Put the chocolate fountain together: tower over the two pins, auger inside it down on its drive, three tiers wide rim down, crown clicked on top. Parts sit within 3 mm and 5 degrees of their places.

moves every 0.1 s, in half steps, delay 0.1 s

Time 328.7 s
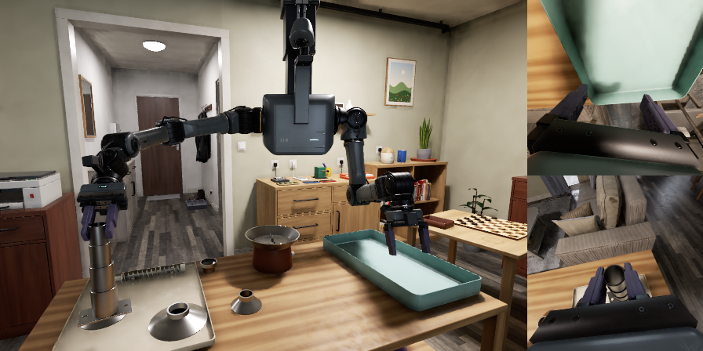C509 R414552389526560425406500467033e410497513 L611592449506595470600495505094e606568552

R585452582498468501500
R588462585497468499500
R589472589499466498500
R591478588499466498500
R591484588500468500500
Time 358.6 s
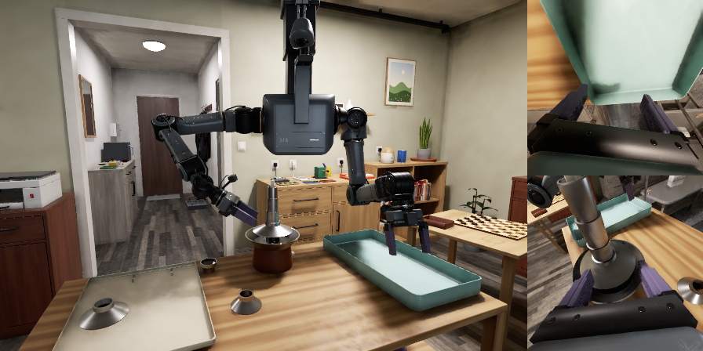C509 R489574482584553492490500400079e396492542 L611592449506595470600495505094e606567552

R397512431500554500500
R398516428500554500500
R398518428500554500500
R400520428500554500500
R401522425498554501500
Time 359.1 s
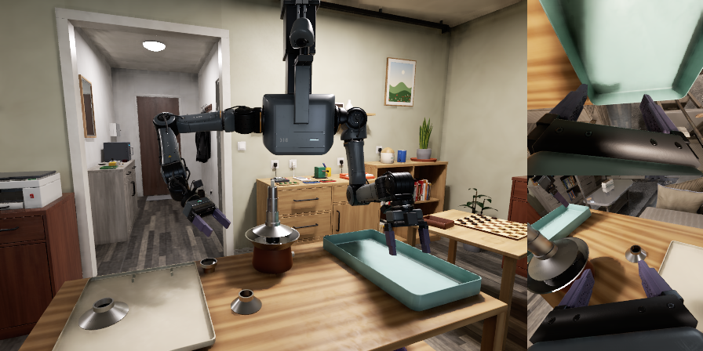C509 R461578463570553452443500418079e394490552 L611592449506595470600495505094e606567552

R401524425498554501500
R401526427500554500500
R400528428500554500500
R400530430500554500500e510520456
R399534432500556500500
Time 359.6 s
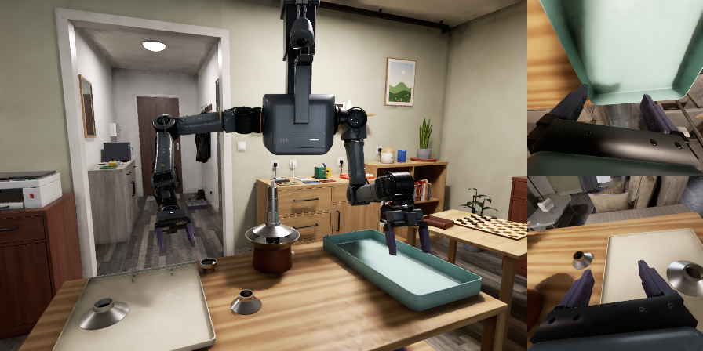C509 R430586441533553422408501461079e395495545 L611592449506595470600495505094e607568552

R399536432498556501500
R402544440501554502500
R407546442501554502500
R416548449500546500500
R432548459500536500500
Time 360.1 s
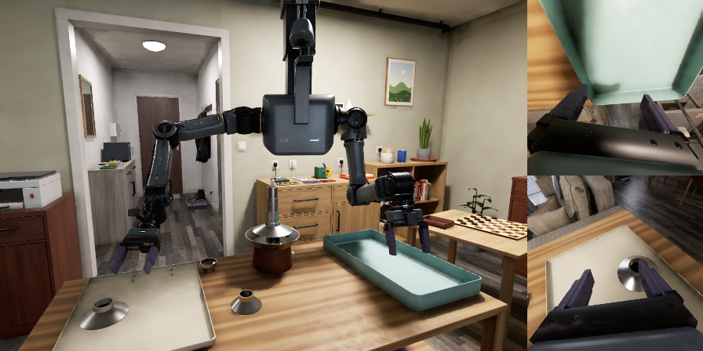C509 R404595425494553415400500507079e400502534 L611592449506595470600495505094e607568552

R454536472501520502500
R477524485
R492512495
R499504498500502500500
hold
